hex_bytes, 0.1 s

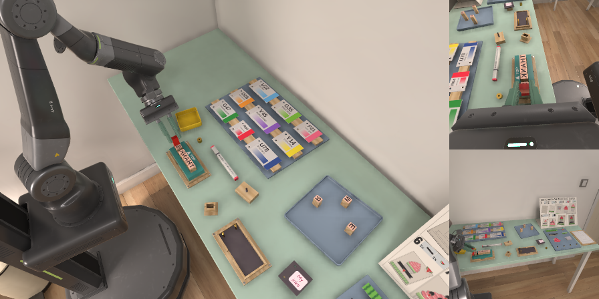R -243 768 603, 38 69 -62, -85 0 -52, 19. Base. Camera 1651, -9 81 58, 99 11 0

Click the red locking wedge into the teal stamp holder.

8117FE818800800800E17800800800
